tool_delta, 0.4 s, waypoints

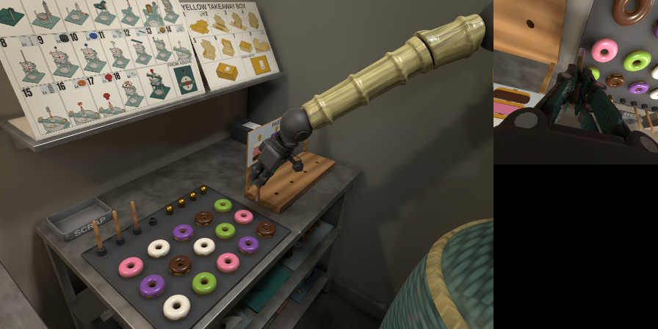R 55 507 815, -37 88 29, -63 -1 -78, 8. Base. Camera 647, 2 49 87, 100 -4 0

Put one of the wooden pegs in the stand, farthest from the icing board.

R505349497500501500492 B500500500
